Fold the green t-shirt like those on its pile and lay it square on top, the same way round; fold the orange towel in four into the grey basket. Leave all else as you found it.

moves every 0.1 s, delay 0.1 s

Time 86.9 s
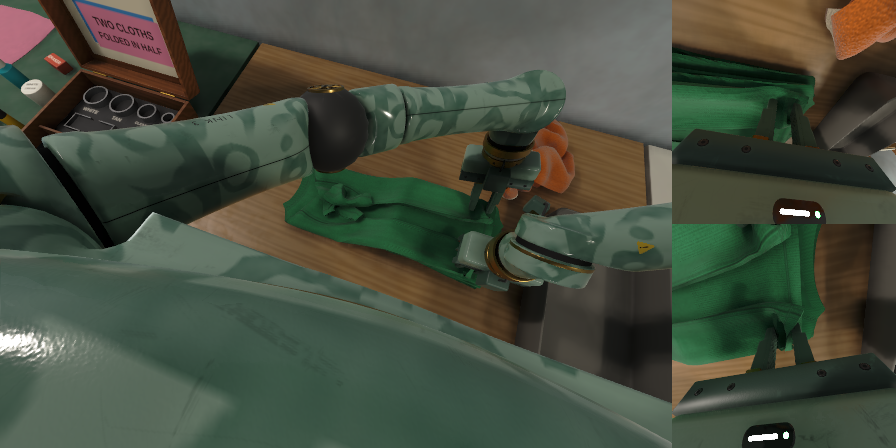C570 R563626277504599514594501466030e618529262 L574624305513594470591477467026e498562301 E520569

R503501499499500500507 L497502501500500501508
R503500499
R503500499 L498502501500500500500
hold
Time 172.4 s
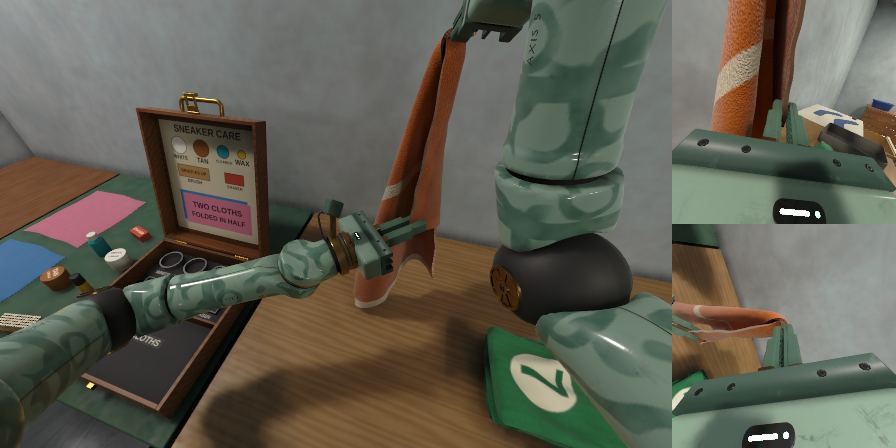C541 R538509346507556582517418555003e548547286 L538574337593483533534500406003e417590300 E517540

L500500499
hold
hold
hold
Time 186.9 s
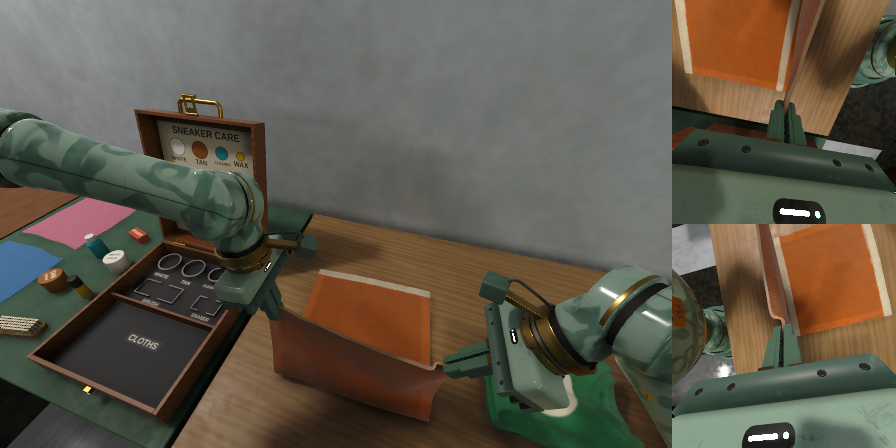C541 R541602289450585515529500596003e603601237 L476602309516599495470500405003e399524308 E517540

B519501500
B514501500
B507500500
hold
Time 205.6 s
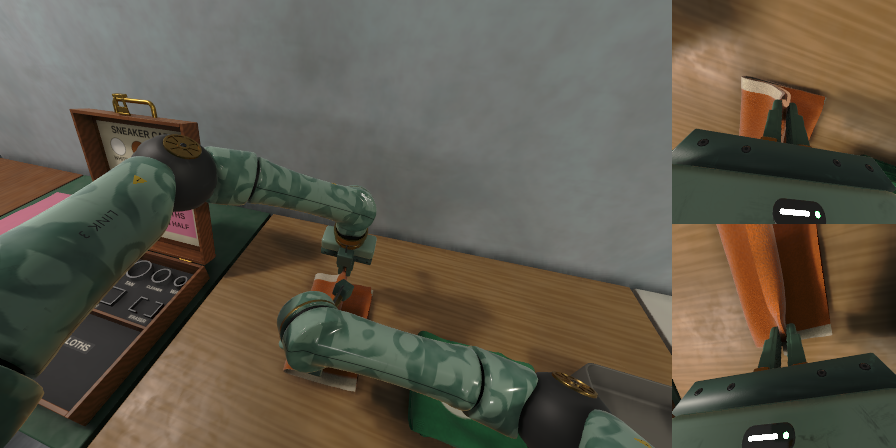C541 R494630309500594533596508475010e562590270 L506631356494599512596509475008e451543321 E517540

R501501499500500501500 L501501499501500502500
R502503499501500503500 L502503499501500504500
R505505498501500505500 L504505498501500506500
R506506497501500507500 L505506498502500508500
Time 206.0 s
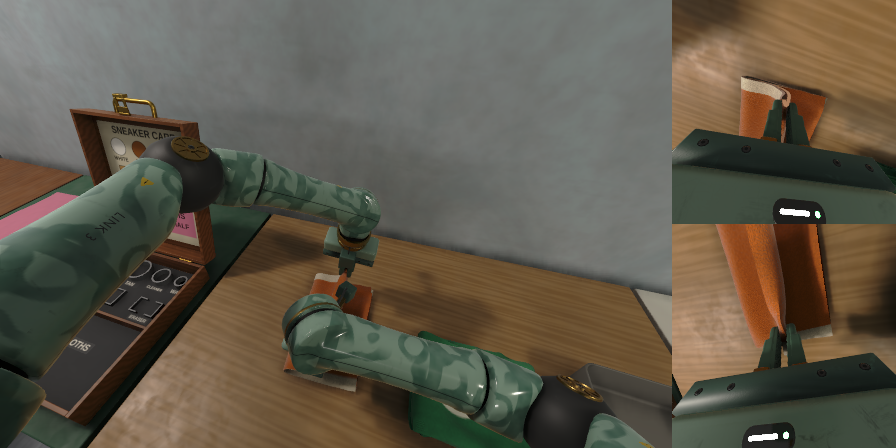C541 R495632308496594534596513475010e565591269 L507632356489598514596514475008e455544321 E517540

R506508497501500508500 L507507497503500510500
R507509497501499509500 L507507497503500510500
R507509496501499509500 L507507497503500510500e524517492
R507508497501500509500 L506508497503500511500
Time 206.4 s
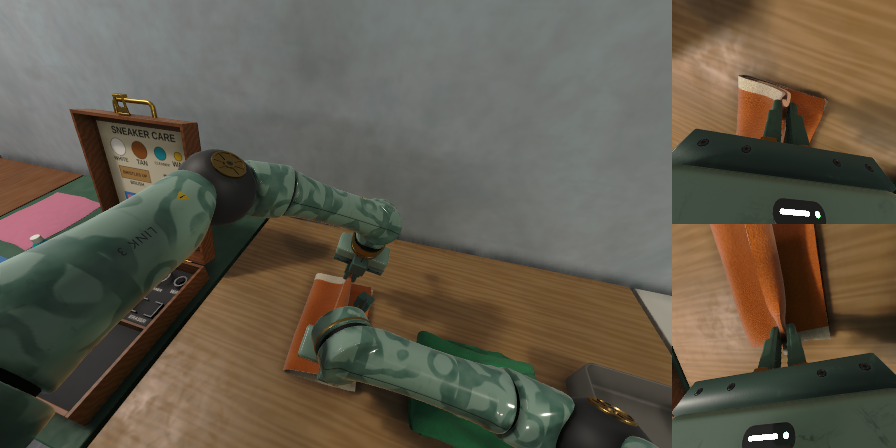C541 R498635307484592535594525476009e574595264 L510635355474595517593529476008e466549318 E517540

R506508497501500508500 L505508498503500510500
R505507497502500507500 L506507498503500509500
R504505497501500506500 L505505498502500507500e516515490
R503503498501500504500 L503503498501500505500e509513493
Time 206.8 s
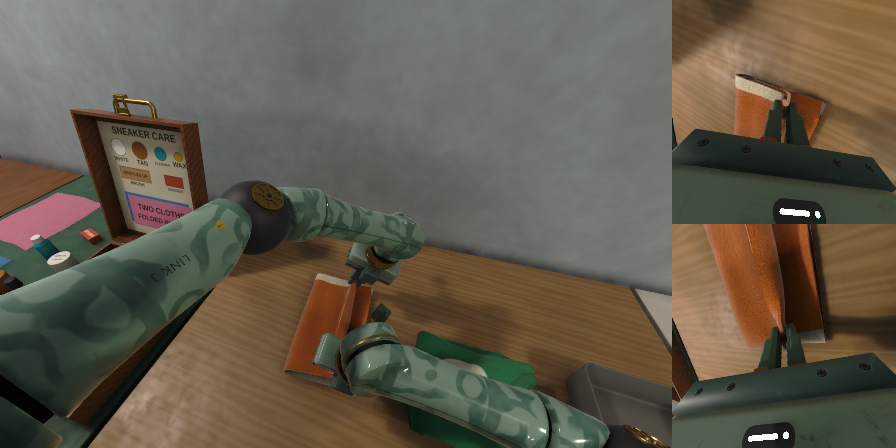C541 R500638306474589537590536477008e580598258 L512639354462590520588542478008e476555313 E517540

R501502499500500502500
L500500499
L500499499
hold
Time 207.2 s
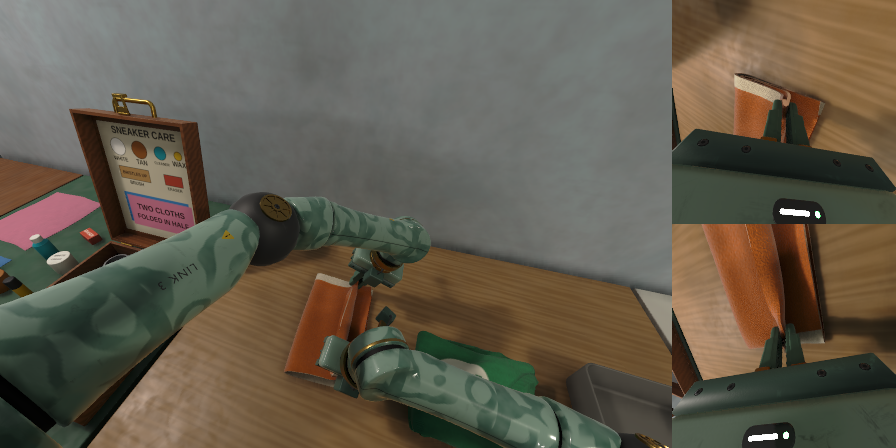C541 R501639306473589537590537477008e582598257 L513639354460589521587544478008e477557312 E517540

hold
R501500499 L502500499
R501501499 L504501499501500501500
R501502499 L505501499
R501502499501500500513 L504501499500501501512
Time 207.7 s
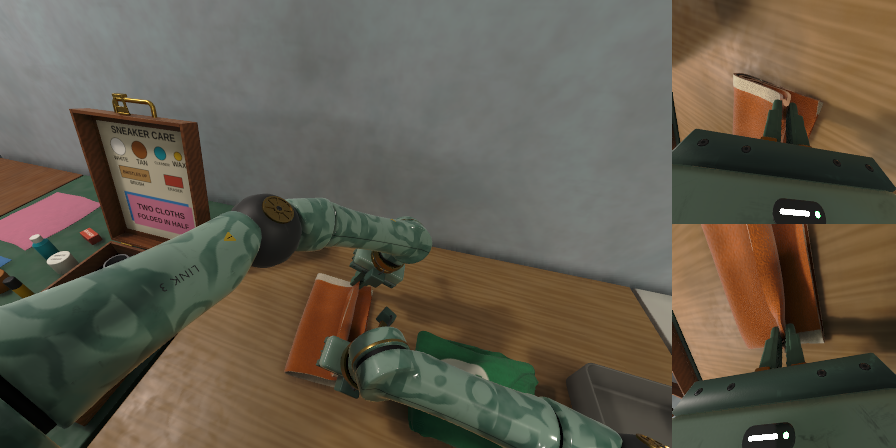C541 R501639306473589537590537477008e582599257 L514639353460589521587545478008e479558311 E517540

L503501499
L501500499
hold
hold
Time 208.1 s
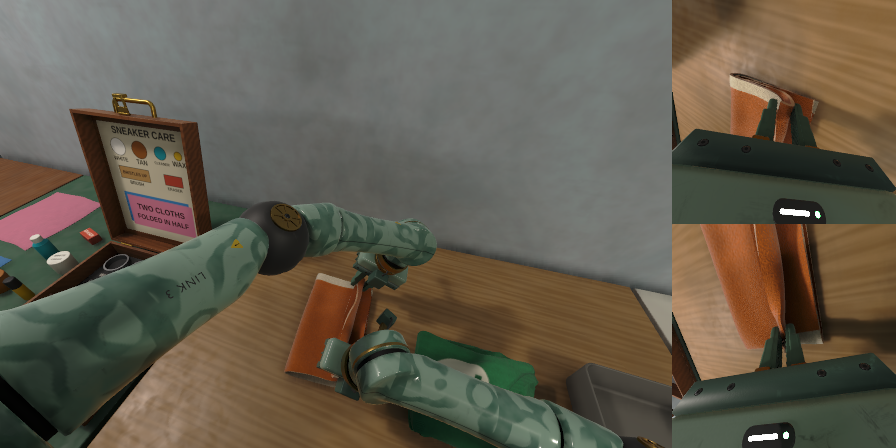C541 R501640306473589538590537477008e582599257 L515640353459589521586545477020e480559310 E517540

hold
hold
hold
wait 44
R503500499 L503499499
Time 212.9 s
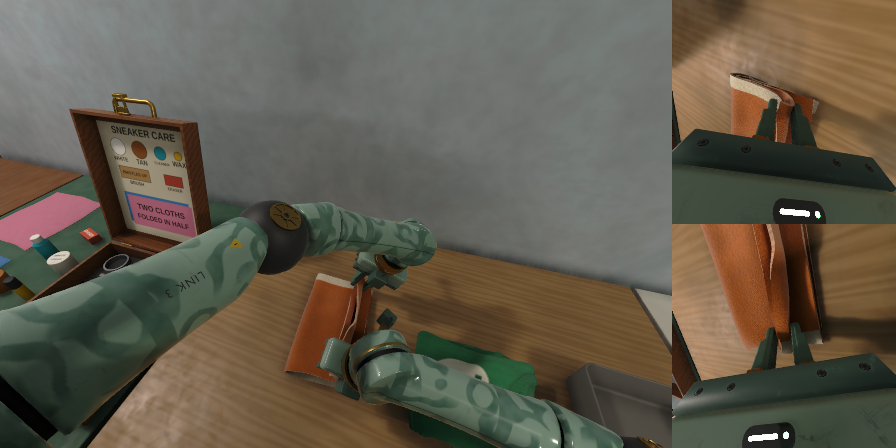C541 R501640306473589538590537477021e582599257 L515640353459589521586545477020e480559310 E517540

R507500498 L507499498
R510499496 L511499496
R513498496499500499503 L514499496500500499503e509508491
R516498496499500497500 L515498496500500497500
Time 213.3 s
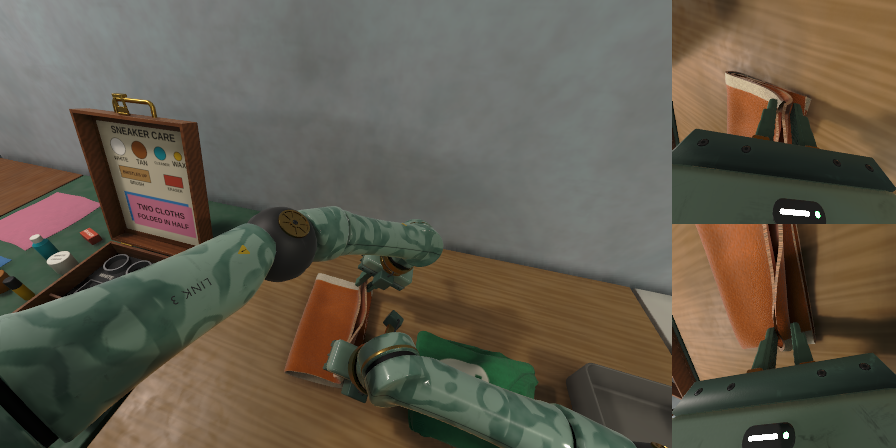C541 R505640305473589537590537477024e586598255 L519639352460589521587545477021e484561307 E517540

R518497495499500496500 L516497495499500496500
R518495494498500494500 L517495495499500494500
R517493495498500493500 L517494495498500493500
R512491497499500493500 L511492497498500493500
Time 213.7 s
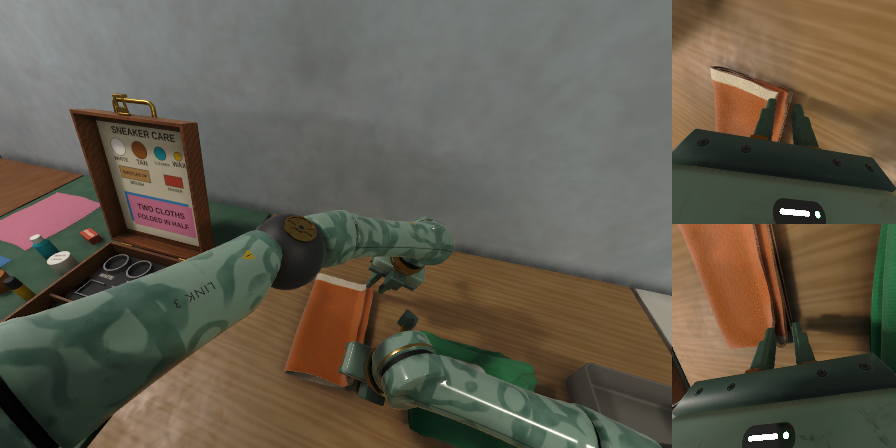C541 R513638303481592535593529476024e590596255 L526638350467592519590537476023e486560306 E517540

R506489498499500493505 L507490498498500492506
R502486499498500494500 L503487498498500492500
R502484500498500495504 L502483498498500492507
R501482499498500495500 L502482498498500493500
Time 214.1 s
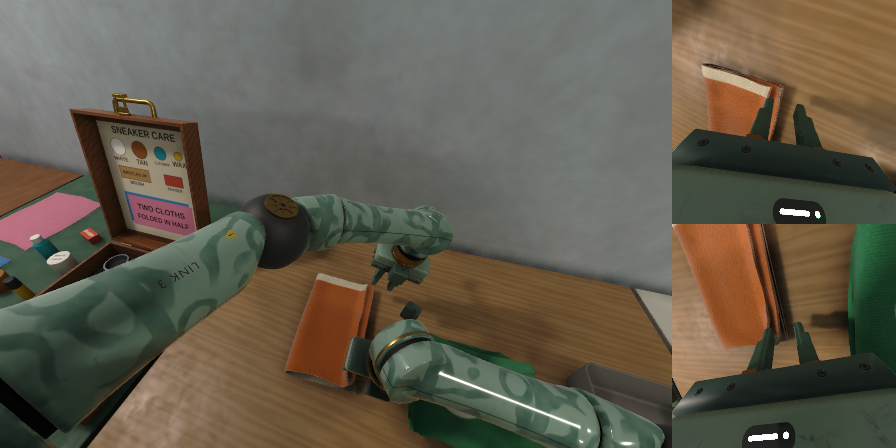C541 R515632302489594533595520476033e589593260 L529632349478596517594526475032e478555312 E517540

R501482499499500495500 L501482498498500494500
R500485500499500496500 L500485498499500495500
R499489500 L499489499499499496500
R500494500500500499500 L500494499
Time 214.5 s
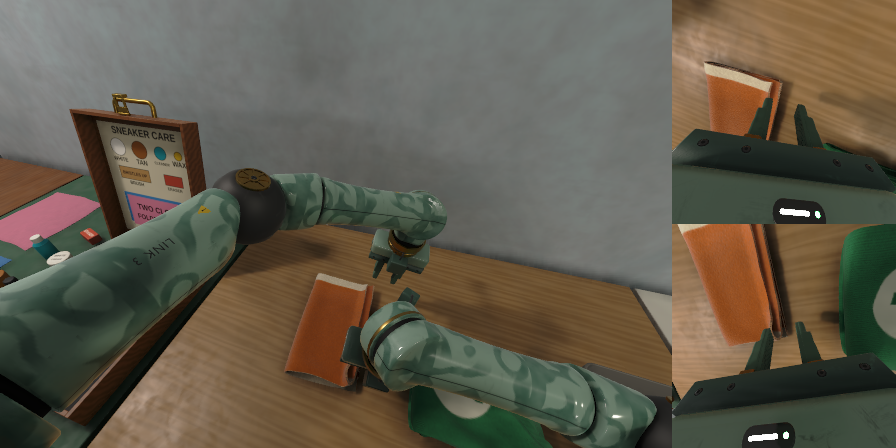C541 R515626302494595532596515475033e587588265 L529626349486598515595518475032e472550316 E517540

L500498499500500500503
L500500499
hold
hold
hold
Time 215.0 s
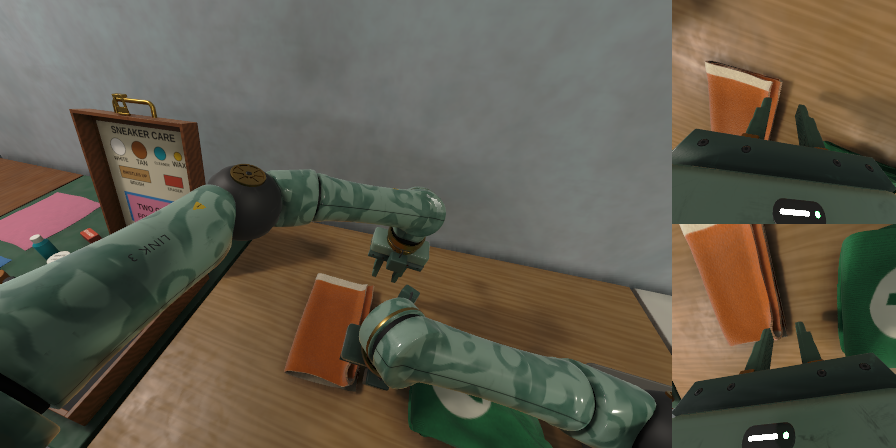C541 R515625302494595532596514476033e587588265 L529625349486598515595518475035e472550316 E517540

R497502501499500500507 L496502499499500500504
R494505503499500501515 L491505498499500500513
R490508505498499502500 L487508497499499500500
R489511506497499503505 L484511496498499501504
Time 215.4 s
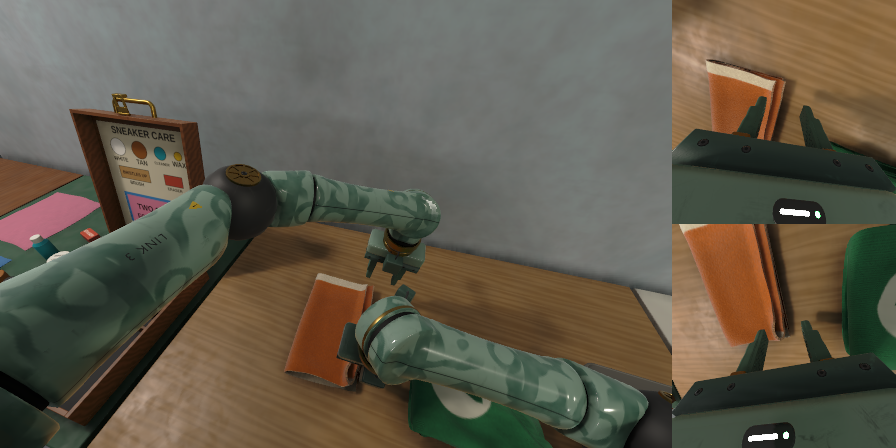C541 R513627303493595530596515476048e584589265 L525628348486598514595517476048e469550317 E517540

R489515505497499503500 L484515496
R490518505497499503500 L485517496498499501500
R492518504 L488518496
R494517503499500501500 L491518497
